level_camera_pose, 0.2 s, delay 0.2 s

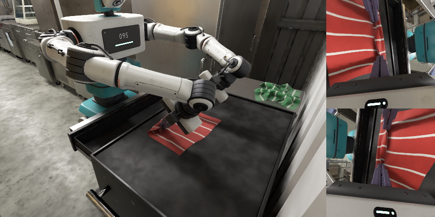R 2 399 526, -36 76 54, 61 63 -48, 2. L 95 397 644, -62 76 21, -61 -63 48, 2. Base. Camera 1382, 0 53 85, 100 0 0
R501600382464576554561563452002 L524599411438576521439437548002 B500500500

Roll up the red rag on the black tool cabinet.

R501600380467578552563560451000 L525599408444580520438443553006
